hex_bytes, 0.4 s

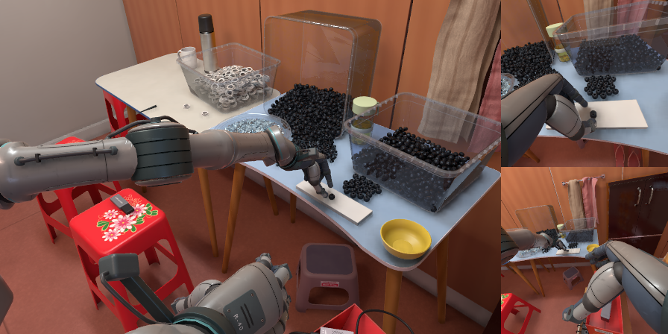R -51 378 293, -32 69 65, 89 -3 46, 93, tips 15 -10 122, 21 103 119, 4 105 123, -13 105 119, -28 101 98. L 157 639 778, 40 89 -22, -47 0 -88, 10, tips 15 -27 122, 15 -68 123, 6 -36 87, -9 -32 78, -18 -32 71. Camera 686, -4 58 81, 100 6 0

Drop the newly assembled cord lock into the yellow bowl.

80080080080080080000080080080080080080080080080080080080080080080080B7E38D2800800800E30800800800800800800800800800800800800800800800
